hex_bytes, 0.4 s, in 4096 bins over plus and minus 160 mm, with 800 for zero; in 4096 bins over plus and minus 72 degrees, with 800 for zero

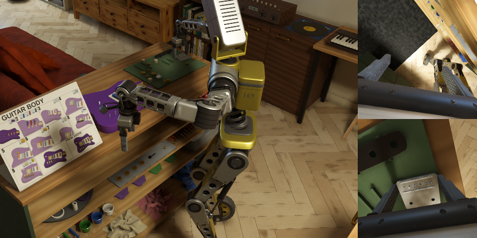R 60 1169 2297, 0 100 0, 79 0 61, 83. L -148 953 1177, 0 100 0, 13 0 99, 110. Base. Camera 1189, 3 59 81, 100 -4 0

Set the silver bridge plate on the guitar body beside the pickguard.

7FA7DA65D800800800553800800800800800800000800800800
